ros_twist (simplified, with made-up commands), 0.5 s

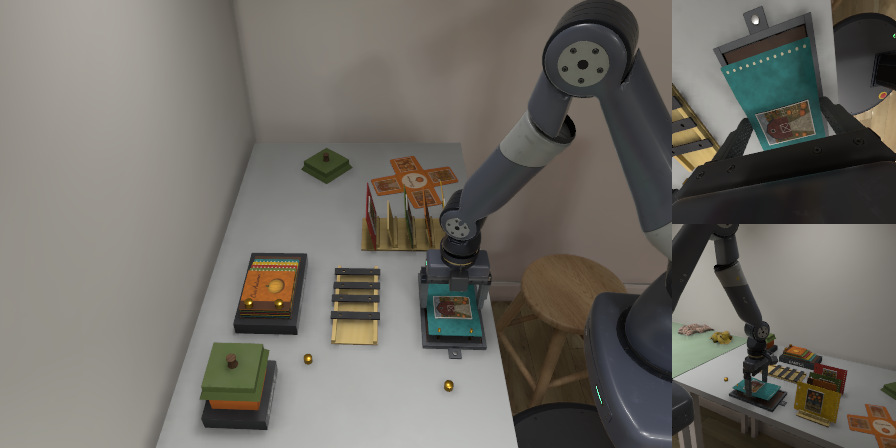R 400 -120 39, 0 0 -100, -100 -9 0, 98. Base. Camera 475 604 869, 15 -74 -66, -99 -16 -5

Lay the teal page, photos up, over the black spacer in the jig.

twist: {linear: {x: 0.000, y: -0.001, z: -0.013}, angular: {x: 0.00, y: 0.00, z: 0.00}}
gripper: {position: 0.097}
cmd_vel: {linear: {x: 0.000, y: 0.000}, angular: {z: 0.000}}
